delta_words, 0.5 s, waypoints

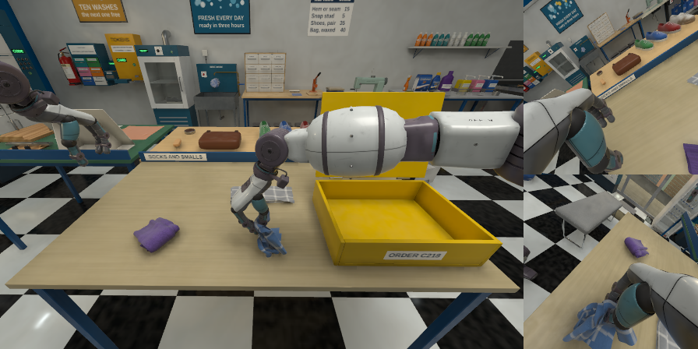R -12 440 426, 29 96 1, -96 29 -1, 0, tips 22 46 154, 33 65 155, 11 63 156. L -521 265 554, 0 100 0, 0 0 -100, 60, tips 21 -18 153, 34 -98 154, 9 -99 154. Base. Head 0 32. Camera 520, 0 52 85, 100 0 0

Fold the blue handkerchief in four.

R left 68 down 41 near 1 tipright 3t502528489i497488495m496486493 L right 0 tipaway 0 open 1t500500500i500500500m500500500 B500500500 E500500
